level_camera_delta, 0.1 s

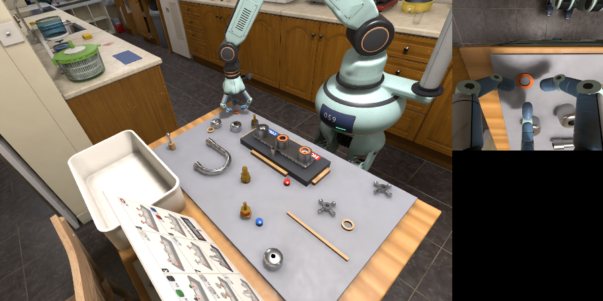R -25 575 921, 1 100 -1, 16 -1 -99, 44, tips 0 -30 132, 26 15 132, -26 15 132. Base. Camera 1472, -8 66 75, 99 12 0

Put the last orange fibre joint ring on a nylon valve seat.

R498513503500500501499t500500500i500500500m501500500 B500500500
